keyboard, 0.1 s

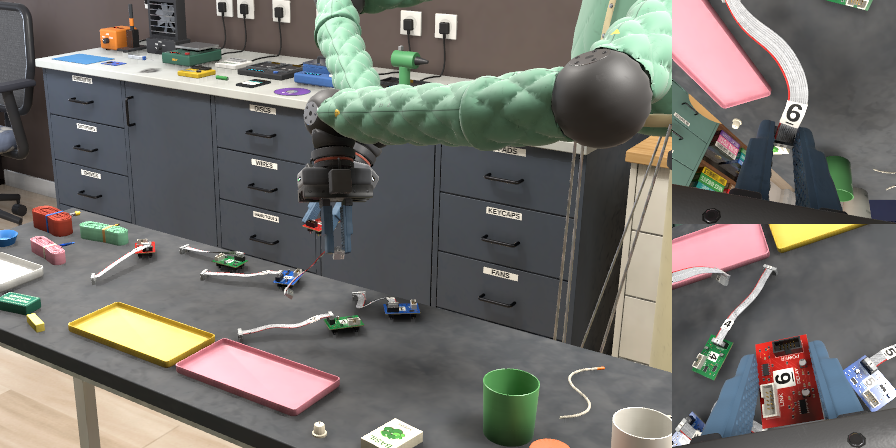R -31 575 1617, -47 71 -52, -75 -1 66, 39. L 1 545 1423, 5 88 -47, 97 7 23, 16. Camera 1521, 0 34 94, 100 0 0

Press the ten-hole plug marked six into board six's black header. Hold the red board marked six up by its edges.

R> a3 r6 s1 k1 e4 x10 L> a7 r3 w11 i3 q8 j2 x16
